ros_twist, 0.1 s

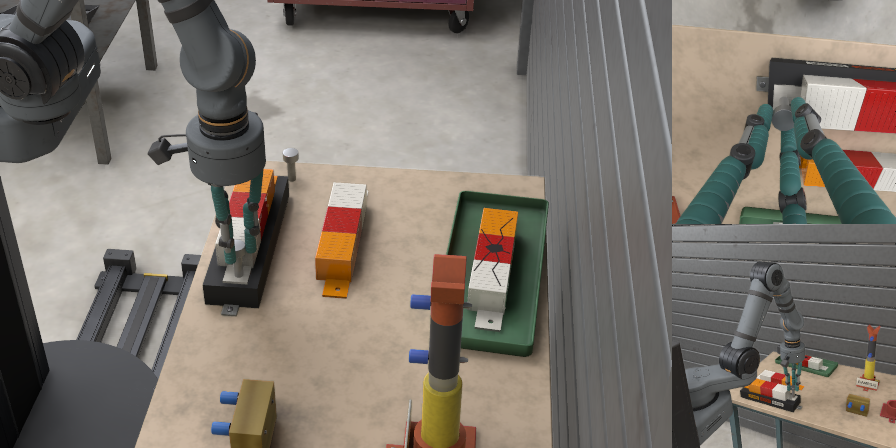R 442 -169 97, 0 0 -100, -75 67 0, 24. Base. Camera 771 -1343 1084, -12 78 -62, 99 14 -2

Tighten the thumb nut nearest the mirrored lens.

twist: {linear: {x: 0.000, y: 0.000, z: 0.000}, angular: {x: 0.00, y: 0.00, z: -2.04}}
gripper: {position: 0.014}
cmd_vel: {linear: {x: 0.000, y: 0.000}, angular: {z: 0.00}}
